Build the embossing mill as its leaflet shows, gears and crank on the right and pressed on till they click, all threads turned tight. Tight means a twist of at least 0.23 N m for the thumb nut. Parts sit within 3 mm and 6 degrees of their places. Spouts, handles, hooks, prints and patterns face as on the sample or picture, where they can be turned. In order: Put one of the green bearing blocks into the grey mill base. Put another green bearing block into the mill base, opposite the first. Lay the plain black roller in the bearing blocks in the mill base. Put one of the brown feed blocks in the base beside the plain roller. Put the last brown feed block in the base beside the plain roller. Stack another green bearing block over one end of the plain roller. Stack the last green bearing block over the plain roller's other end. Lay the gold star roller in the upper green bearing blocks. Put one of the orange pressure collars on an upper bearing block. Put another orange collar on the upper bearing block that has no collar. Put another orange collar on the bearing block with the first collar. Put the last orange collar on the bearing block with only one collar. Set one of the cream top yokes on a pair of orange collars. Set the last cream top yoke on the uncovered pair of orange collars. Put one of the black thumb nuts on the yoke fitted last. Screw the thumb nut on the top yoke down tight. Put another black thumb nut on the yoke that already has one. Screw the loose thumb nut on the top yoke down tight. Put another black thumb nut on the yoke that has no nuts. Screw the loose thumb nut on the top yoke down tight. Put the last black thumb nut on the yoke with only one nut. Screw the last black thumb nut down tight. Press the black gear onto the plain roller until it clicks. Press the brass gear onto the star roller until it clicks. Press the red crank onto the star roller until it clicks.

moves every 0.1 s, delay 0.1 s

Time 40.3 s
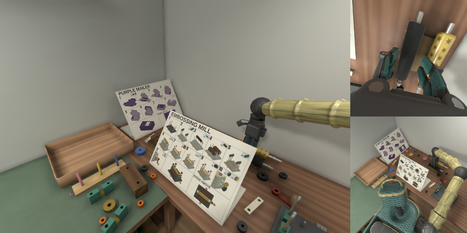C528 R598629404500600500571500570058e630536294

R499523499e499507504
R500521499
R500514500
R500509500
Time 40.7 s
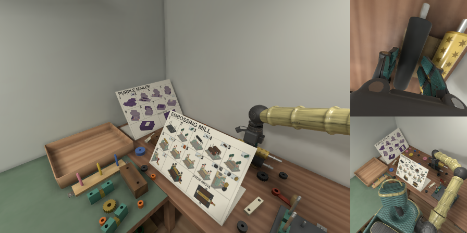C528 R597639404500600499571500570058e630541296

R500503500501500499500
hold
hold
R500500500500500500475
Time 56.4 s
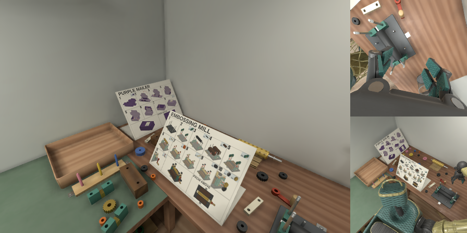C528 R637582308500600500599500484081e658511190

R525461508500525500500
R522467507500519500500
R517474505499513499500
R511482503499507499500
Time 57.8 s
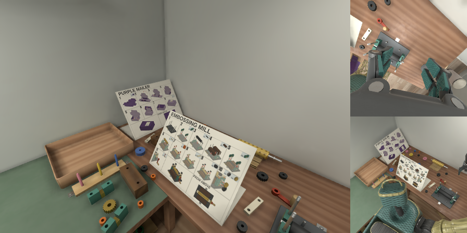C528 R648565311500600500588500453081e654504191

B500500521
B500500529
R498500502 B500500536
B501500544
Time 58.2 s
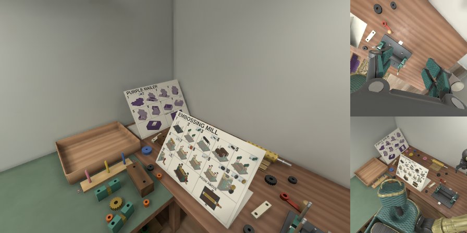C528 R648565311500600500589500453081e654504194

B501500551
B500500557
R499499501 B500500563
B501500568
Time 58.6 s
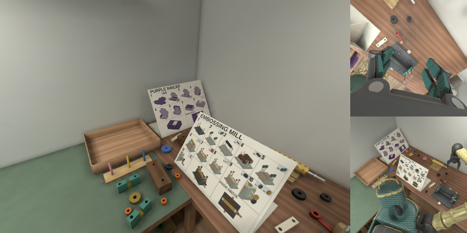C528 R648565311500600500589500453081e654504195

B501500573
R499501502 B501500576
B500500580
B500500582
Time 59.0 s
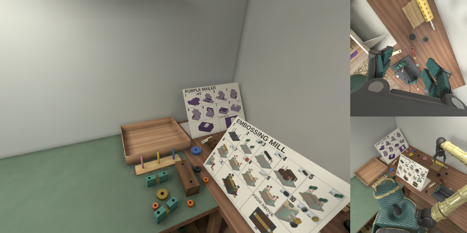C528 R648565311500600500589500453081e653504192

B501500584
R499499501 B501500584
B501500583
B501500583
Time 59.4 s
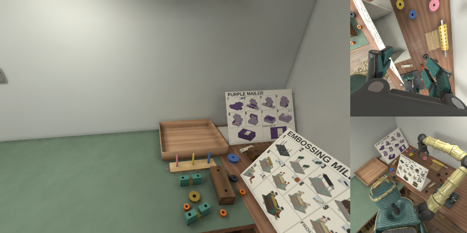C528 R648565312500600500589500453081e654504197

B501500581
B500500578
B500500574
B501500570
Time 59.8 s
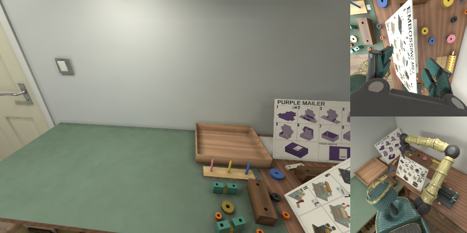C528 R648565312500600500589500453081e653504191

B501500564
R500500500 B500500559
B500500553
R499499498 B501500547
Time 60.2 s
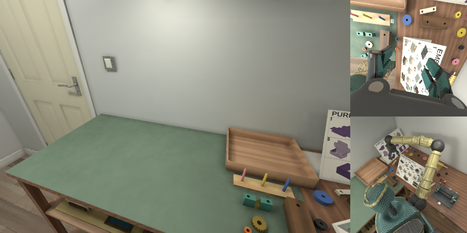C528 R648565311500600500589500453081e654504195

B501500539
B500500531
R500500498 B500500523
R500499498 B500500515
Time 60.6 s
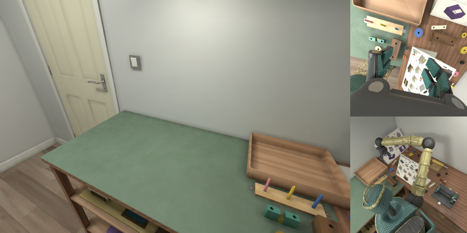C528 R648565311500600500589500453081e653504191

R501499499 B500500507
hold
hold
hold
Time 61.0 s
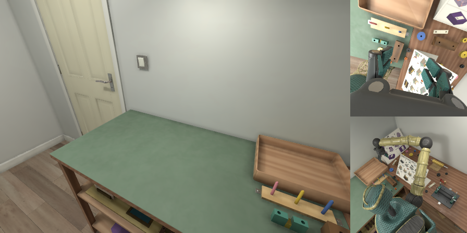C528 R648565311500600500589500453081e654504191

hold
R503503500500501500500
R508507499500502500500
R517515498500507500500
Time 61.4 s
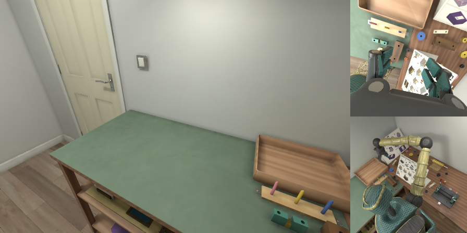C528 R649565311500600500588500453081e654504191

R526522498499514500500
R534529499499521501500
R539533499499526501500
R542535498499529500500
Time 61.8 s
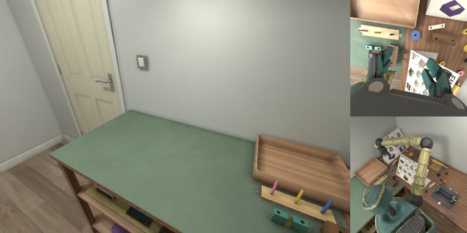C528 R659574310499600499578500437081e656507191

R542535497499531499500
R541536496499531499500
R540537494499531499500
R540537491500531499500
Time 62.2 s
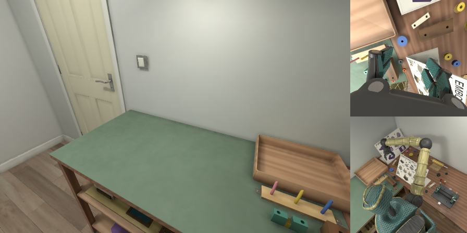C528 R680592309498600498537499407081e660512194

R540538489500531499500
R538538487500530498500
R537538487501530498500
R534537487501528498500
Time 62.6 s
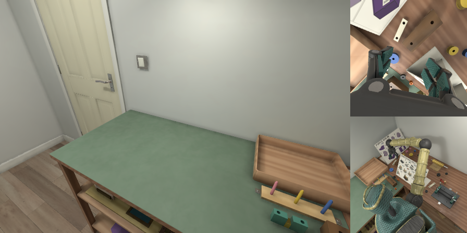C528 R695606304498600498498498400081e662516195

R532535487501525498500
R525531490501519498500
R518524492501512499500
R510515495500506499500
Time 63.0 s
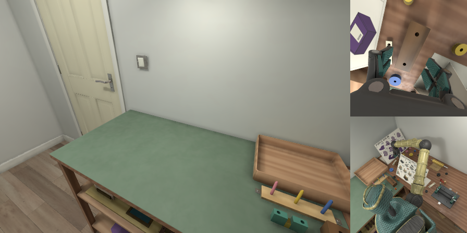C528 R708622299499600500462500408081e665521196

R505508497
R501503500
R500500500
hold
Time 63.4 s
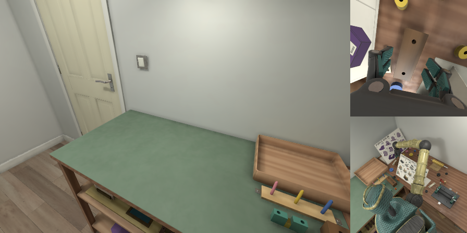C528 R711627297500600500457500410081e666523196

hold
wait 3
R497504501
R494509502
R495515502
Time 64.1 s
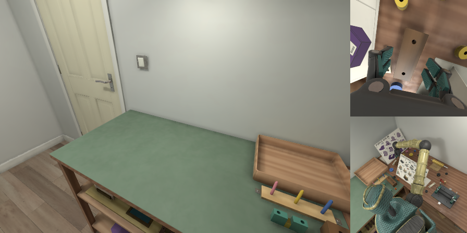C528 R711627298500600500457500410081e666523196

R496518501
R498516500
R499510500
hold
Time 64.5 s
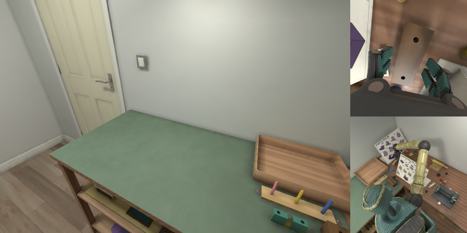C528 R710634298500600500457500410081e667525198

hold
R499499500501500500466
hold
R499500500500500500500
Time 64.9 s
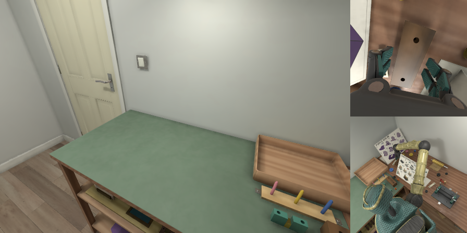C528 R710635298500600500457500410081e667526198

hold
hold
hold
hold
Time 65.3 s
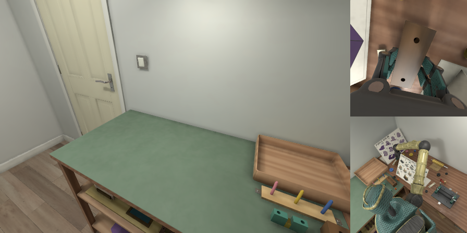C528 R710635298500600500457500410059e667526198

hold
R499494501
R499488501500499500500
R497477503500495500500
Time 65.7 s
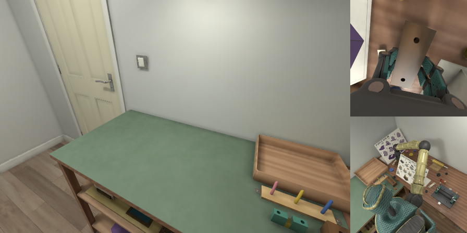C528 R709634298500600500457500410059e667525198

R494465505500491500500
R491455508500484500500
R489449509500478500500
R487447509500475500500
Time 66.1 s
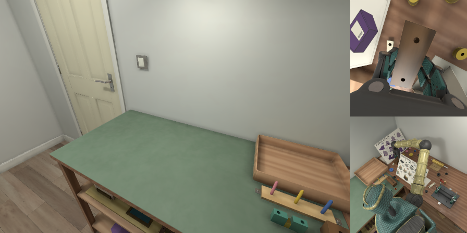C528 R707619301500600500475500403059e665522195

R486447508500474500500
R484447507499473500500
R483447505499473500500
R481447502500473500500
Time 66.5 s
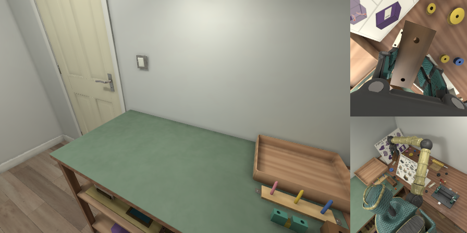C528 R701596304500600500514500401059e662517193

R480448499501473500500
R479449497500472500500
R479450496500473500500
R479451497500475500500
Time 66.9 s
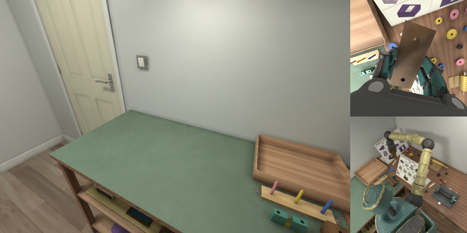C528 R692572303500600501557500418059e658511187

R480454497500478500500
R484461499499484500500
R488470500499490500500
R493481502500495500500
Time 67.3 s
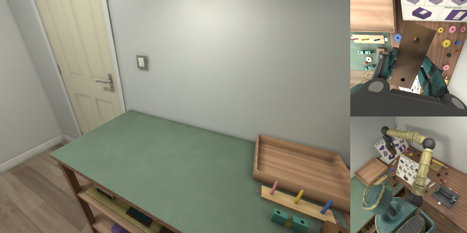C528 R686556302500600500575500434059e656508186

R496489501
hold
hold
hold
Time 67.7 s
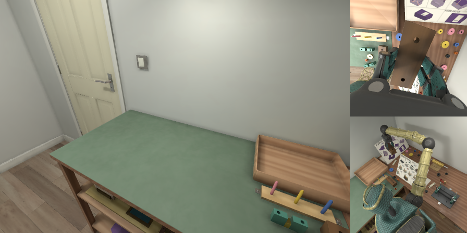C528 R684552302500600500577500436059e655507186

hold
B500500499
B500500489
B500500472
R500498497 B500500456
B500500446
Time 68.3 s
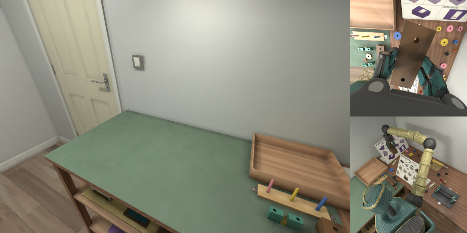C528 R684553302500600500577499436059e655506185

B500500446
R499499500 B500500456
R498499502 B500500473
B499500487
